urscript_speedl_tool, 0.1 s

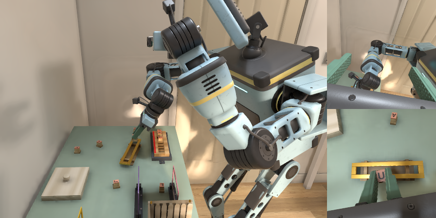R -101 544 891, -54 84 -2, -3 0 100, 15. L 24 121 737, -8 22 97, 100 -2 9, 110. Base. Camera 651, 2 42 91, 100 -4 0

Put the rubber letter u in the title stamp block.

speedl(in_tool([-0.235, 0.030, -0.119, 0.06, 0.00, -0.11]), a=5) # right
rq_move(239) # right
speedl(in_tool([0.000, 0.000, 0.000, 0.00, 0.00, 0.00]), a=5) # left
rq_move(0) # left
set_base([0.000, 0.000, 0.00])
